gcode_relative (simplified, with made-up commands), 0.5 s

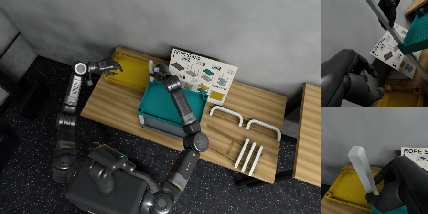R 695 53 356, 1 71 -70, 100 -2 -1, 5, tips 16 32 124, 16 58 125, 6 45 63, -10 43 56, -22 42 51. L 661 252 305, 32 -39 -86, -52 69 -51, 12, tips 15 -28 124, 15 -66 125, 6 -44 74, -10 -40 66, -22 -39 60. Base. Camera 53 -228 1437, 39 14 -91, 33 -94 0

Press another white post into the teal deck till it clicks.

T1 G91 G1 X-0.9 Y-2.1 Z-1.0 A0.0 B0.0 C0.0 S0.0
T2 G91 G1 X0.0 Y0.0 Z0.0 A0.0 B0.0 C0.0 S11.7
